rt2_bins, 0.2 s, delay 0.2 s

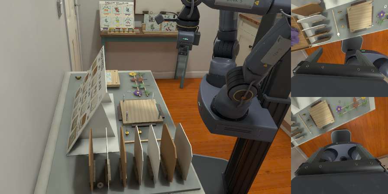R 308 16 419, 0 0 -100, 0 -100 0, 110. L 311 317 343, 0 0 -100, 0 -100 0, 110. Base. Camera 343 1042 656, 9 -84 -53, -99 -15 7

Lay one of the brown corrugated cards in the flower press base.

0 129 129 128 128 128 128 0 129 129 128 128 128 128 0 135 140 149
